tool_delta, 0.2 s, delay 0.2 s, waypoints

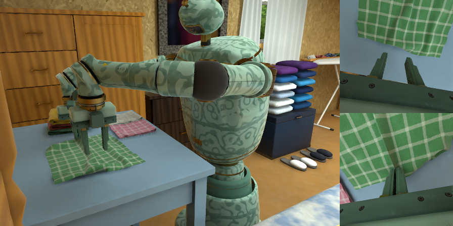R -349 359 880, 5 100 -7, -86 1 -51, 3. L -207 296 638, -4 100 7, 87 0 50, 40. Base. Camera 1204, 0 30 95, 100 1 0

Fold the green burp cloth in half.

R498500500500500500502 L501500501 B500500500
